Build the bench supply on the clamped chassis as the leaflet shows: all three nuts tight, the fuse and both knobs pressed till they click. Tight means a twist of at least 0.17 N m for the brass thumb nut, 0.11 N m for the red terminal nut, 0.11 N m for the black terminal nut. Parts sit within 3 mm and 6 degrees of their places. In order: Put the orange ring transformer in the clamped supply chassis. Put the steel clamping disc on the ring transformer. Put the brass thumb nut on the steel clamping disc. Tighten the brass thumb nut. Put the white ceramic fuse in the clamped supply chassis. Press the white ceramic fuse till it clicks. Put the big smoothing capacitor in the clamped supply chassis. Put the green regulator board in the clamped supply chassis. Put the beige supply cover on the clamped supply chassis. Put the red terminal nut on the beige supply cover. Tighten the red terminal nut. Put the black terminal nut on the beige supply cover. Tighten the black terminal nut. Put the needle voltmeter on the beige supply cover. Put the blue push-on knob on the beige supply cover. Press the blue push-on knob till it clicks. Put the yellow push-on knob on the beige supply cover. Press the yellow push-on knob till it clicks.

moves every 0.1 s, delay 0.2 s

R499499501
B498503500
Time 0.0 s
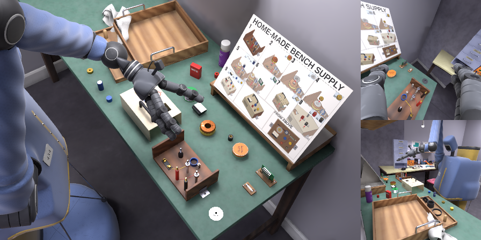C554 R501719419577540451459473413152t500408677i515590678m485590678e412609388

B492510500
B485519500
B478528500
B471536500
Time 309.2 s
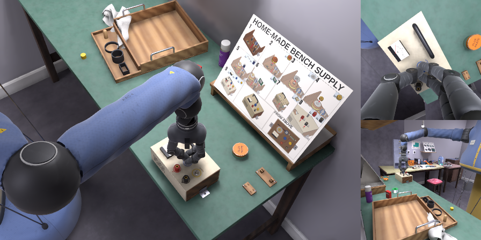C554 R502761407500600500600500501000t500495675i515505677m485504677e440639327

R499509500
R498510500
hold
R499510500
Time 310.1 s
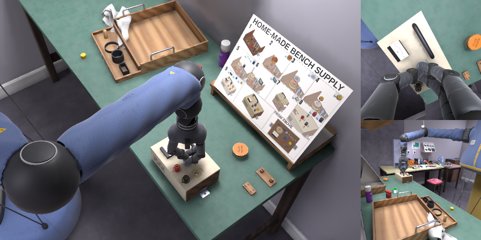C554 R502761407500600500600500501000t500496674i515503676m485503676e440640327

R497496501
hold
hold
hold
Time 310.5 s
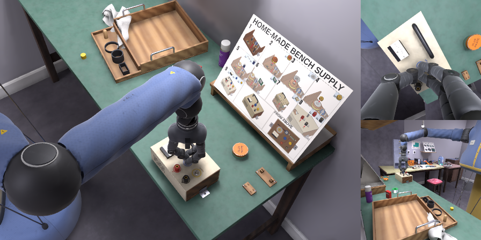C554 R502761407500600500600500501000t500496674i515503676m485503676e440639327

Rt500519489i500486493m500485492
R499498501t500504496i500499497m500498497
Rt500486501i500514501m500514501
Rt500480502i500519502m500519502
hold
Rt500490502
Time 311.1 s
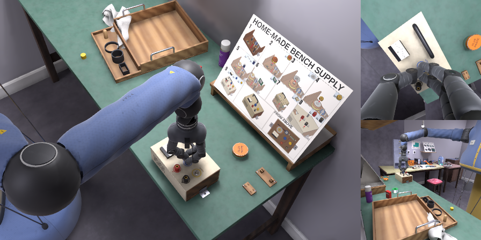C554 R502760407500600500600500501000t500494673i515506675m485506676e439639327

hold
Rt500499501m500501500
hold
hold
hold
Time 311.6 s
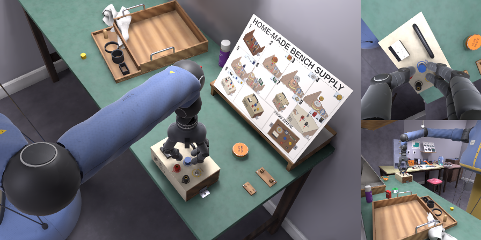C554 R502760407500600500600500501025t500476677i515523678m485523678e439639327

hold
R499500500500500498500
R499501500500500495500
R498503501500500495500
R498505502500500497500i500499500e499502498
R499507502
R499506501
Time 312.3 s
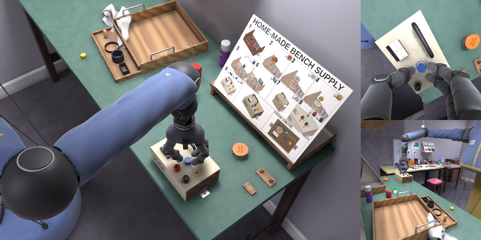C554 R502761407505600500600495501025t500476677i515523678m485523678e438640325

R499504501
hold
hold
hold
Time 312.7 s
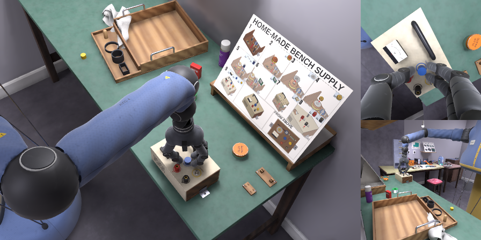C554 R502765407506600500600494501025t500476677i515522678m485523678e439641326

Rt500506500i500495500m500495500
R499499501
Rt500506500m500495500
Rt500505500i500495500m500495500
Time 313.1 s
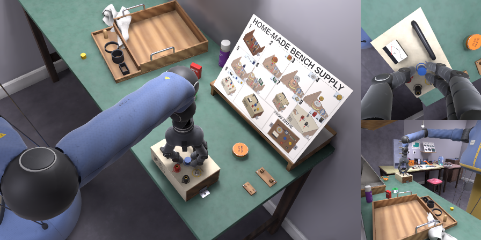C554 R502765407506600500600494501020t500478677i515520678m485521678e439641325

Rt500502499i500499500m500499500
Rt500504498i500498499m500498499
Rt500508496i500496498m500495497
Rt500509496i500495498m500494497
Rm500495498
Ri500495498
hold
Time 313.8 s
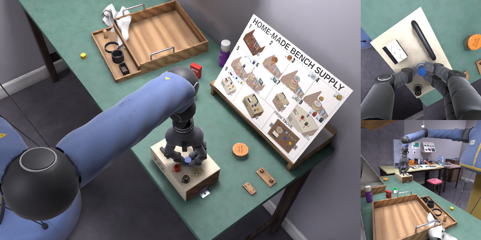C554 R502765407506600500600494501010t500483676i515515677m485516678e439641326

Rt500508497
Rm500495499
hold
hold
R499496501
hold
R499496500
R499495500
hold
R499496501
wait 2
R499497501t500504499i500498500m500497499
R499498501t500499500i500499500m500499500
R499497501t500499500i500502500m500502500
Rt500498500i500503500m500503500
R499497501t500497500i500504500m500504500
Ri500504500
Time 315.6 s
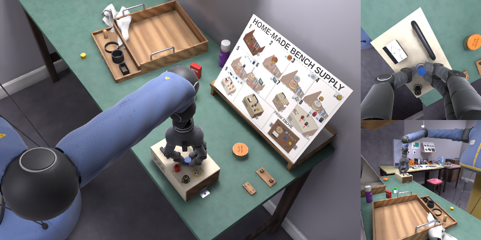C554 R502764407506600500600494501014t500481677i515516677m485517678e439641325

Rt500498500i500502500m500503500
Rt500498500i500502500
R498497501t500497500i500504501m500504500e498506497
R498490501500499499500t500496500i500505501m500505500e496502495
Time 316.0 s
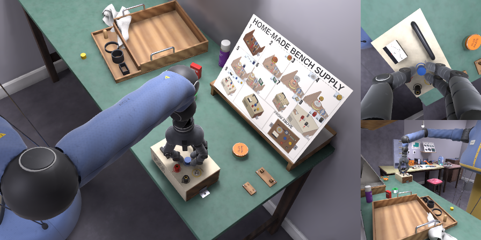C554 R502764407506600500600494501020t500478677i515520677m485521678e439641325

R497482501
R495477505500498498500t500498500
R492479509500497497500
R489484512500496496500
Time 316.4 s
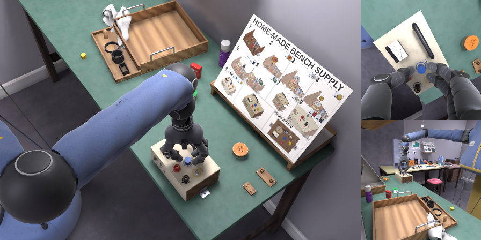C554 R502759408507600500600493502029t500474677i515524678m485525678e437639324

R486487516500496496500
R481490522500495495500
R477492528500493494500e503496505
R471496534500490492500e505496508
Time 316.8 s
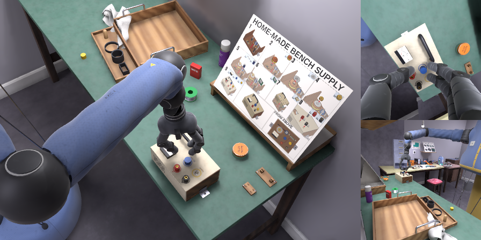C554 R497753413513599501599487508030t500473677i515525678m485526678e436638323

R466498540500488491500
R462502543500487490500
R463503544501486489500
R463504544501485489500e513505519
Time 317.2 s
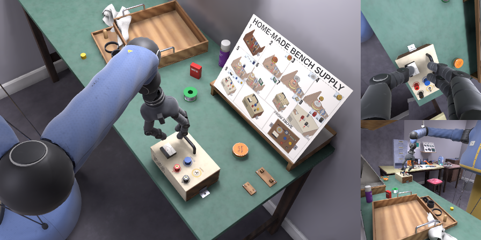C554 R486752428525597503594475523030t500473677i515525678m485526678e440637328

R463503543500484489500e515504523
R463503543500483490500e516507526
R463504543500483491500e516511527
R464504542500483492500e517510532
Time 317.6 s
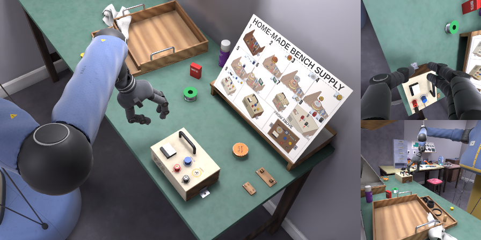C554 R471754447539592510582461543030t500473677i515525678m485526678e447638340

R463504542499483493500e517510535
R463504543498482494500e517510539
R465503543498482496500e516507541
R464504543497482497500
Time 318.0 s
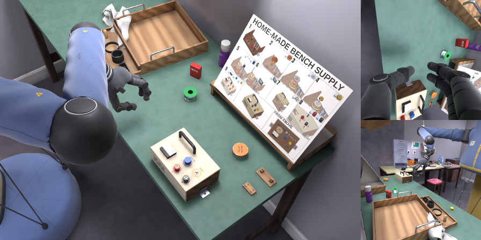C554 R457756465545587520563453561030t500473677i515525678m485526678e456641358

R465503543497482499500
R465503543496482501500
R465503543495482502500e510502548
R465502544494482503500
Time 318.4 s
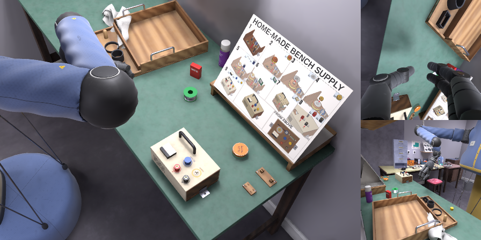C554 R444758481543586527546454576030t500473677i515525678m485526678e461643374

R465502544493482504500
R465503544492483505500
R466503544492483505500e501500551
R466503544492483506500e499499549
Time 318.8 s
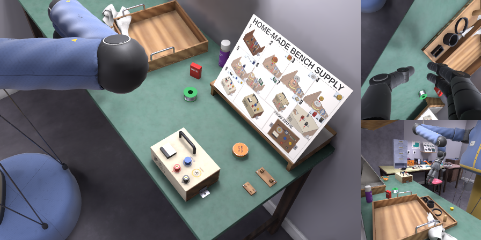C554 R430760499532590528526463589030t500473677i515525678m485526678e465642397

R466503544492484507500
R465503544492485507500
R465504544491486507500
R466506544491487506500e490505555
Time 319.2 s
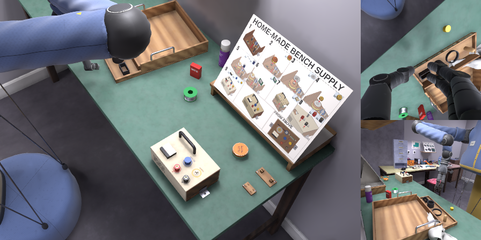C554 R416762518518596523505475597030t500473677i515525678m485526678e464642421

R467508543492487506500e486507556
R471512537494489505500e486510548
R476516530495492504500e488516538
R484520521496494502500e490518529
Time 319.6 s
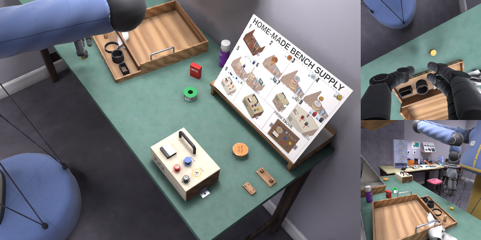C554 R400765538504599512486489598030t500473677i515525678m485526678e458645451

R490523513497495502500
R496519506
R498514502
R499508500
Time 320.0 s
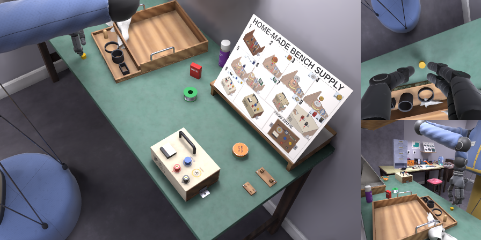C554 R394774546499600506478494597030t500473677i515525678m485526678e455652461

hold
hold
hold
R500506501
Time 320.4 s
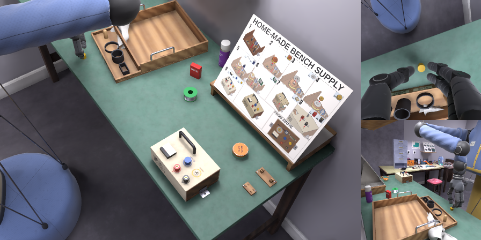C554 R394778546499600506478494597030t500473677i515525678m485526678e455654461

R502513502
R502515501
R500511501
R499508500
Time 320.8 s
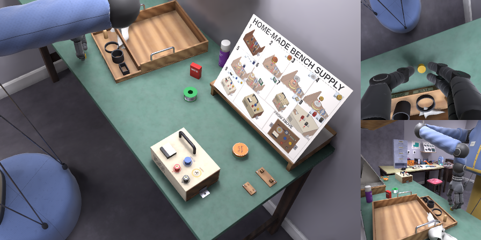C554 R395782547499600506478494597030t500473677i515525678m485526678e455657461

R499505500
R499503500
hold
Rt500499500
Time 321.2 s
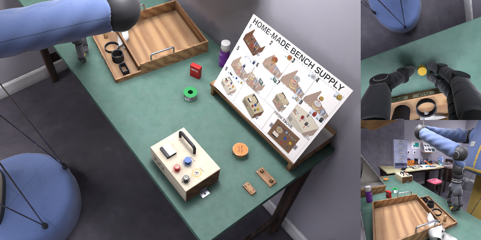C554 R395784547499600506478494597029t500474677i515525678m485526678e455659461

hold
Rt500504500i500495500m500495500
R499501500500500500500t500511500i500489500m500488500
Rt500503499i500497499m500498499
Rt500506498i500495498m500495498
R499500501t500507498i500494498m500495498
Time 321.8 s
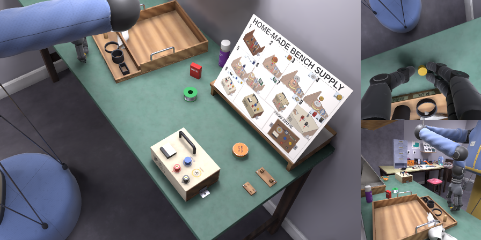C554 R395785546499600506478494597017t500479676i515519679m485519678e455659461

hold
hold
Rm500496499
hold
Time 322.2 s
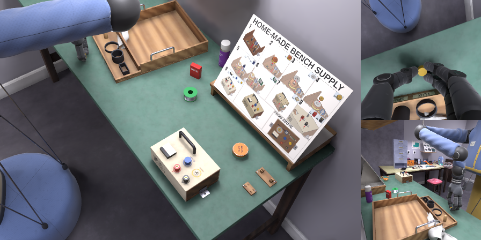C554 R395785547499600506478494597011t500483675i515515677m485517677e455660461

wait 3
R499500500
hold
hold
R499492500
R499482500
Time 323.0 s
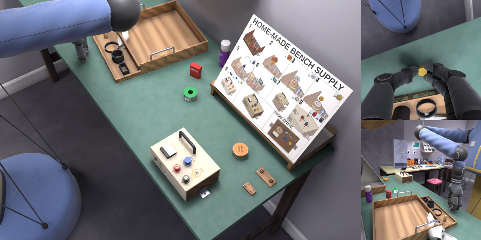C554 R395785546499600506478494597011t500483676i515515677m485517677e455660461

R499470500e502478498
R499462500
R501461497501502499500
R504465491502505498500
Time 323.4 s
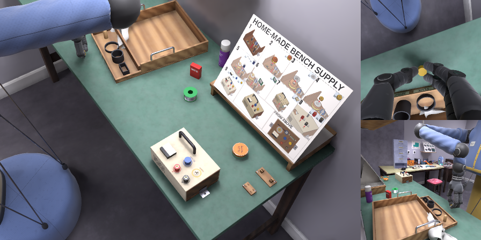C554 R395776546499600506478494597011t500483676i515515677m485517677e455651460

R513470482504507497500
R520476473505508497500e513482458
R526483464506510496500e515485447
R530488459507511495500
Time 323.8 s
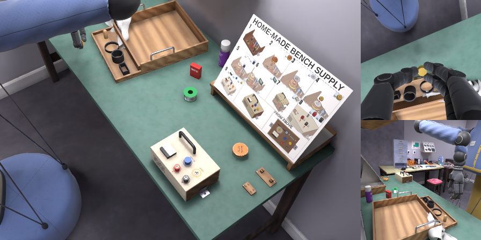C554 R398763543502599510484491598011t500483676i515515677m485517677e457644454

R532493456508513494500
R532497456508514494500
R532498456508515494500e507501439
R532498457508516494500e504500441
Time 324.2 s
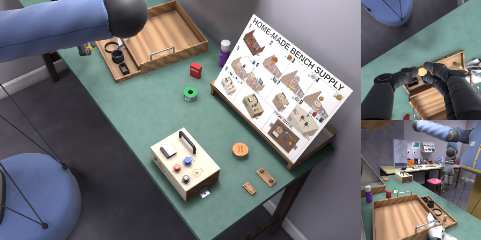C554 R412758523513597520501479598011t500483676i515515677m485517677e464641423

R532498457508517494500e502503441
R532498457507517494500e499503444
R532498457507517494500
R532498457507518495500
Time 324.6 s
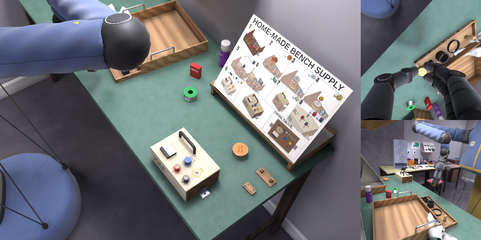C554 R426757505527592527521467592011t500483676i515515677m485517677e465641399

R532497457506518496500
R532498457505518497500e490502445
R533497458504518498500e488501447
R533497458504518499500e486500448
